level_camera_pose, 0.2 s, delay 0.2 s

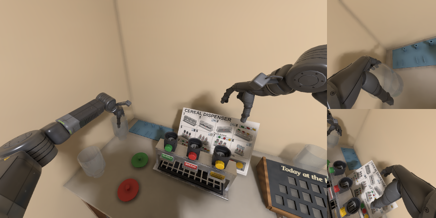R 257 237 372, -2 99 17, -24 -17 96, 89, tips 15 -6 125, 24 98 126, 6 99 126, -10 40 66, -22 39 59. L -276 480 618, 0 100 0, 10 0 -100, 96, tips 15 16 122, 21 -105 124, 4 -99 125, -13 -98 122, -27 -95 107. Base. Head 8 32. Camera 677, 0 54 84, 100 0 0
R564559343498599517476483596089t500500500i500500500m500500500r500500500l500500500 L431620405500600500510500400096t500500500i500500500m500500500r500500500l500500500 B500500500 E500500

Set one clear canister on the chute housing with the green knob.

R564559343497598517476483596089i500501500m500501500 L448605396500600500500500400088t499475506i499511503m501507500r500501500
